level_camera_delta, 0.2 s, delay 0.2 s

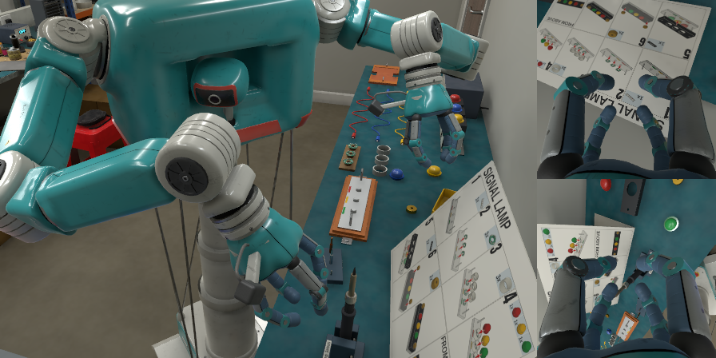R 40 396 354, 51 86 -8, -57 41 71, 34, tips 0 -24 123, 24 0 123, 0 24 123, -24 0 123. L 294 391 674, 19 88 -44, -57 46 68, 40, tips 0 27 123, 26 0 123, 0 -26 123, -26 0 123. Base. Camera 1489, 0 54 84, 100 1 0

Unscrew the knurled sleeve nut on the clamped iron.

R557515546522540520501t500500500i500500500m500500500r500500500 L500500500500500500501t500500500i500500500m500500500r500500500 B500500500
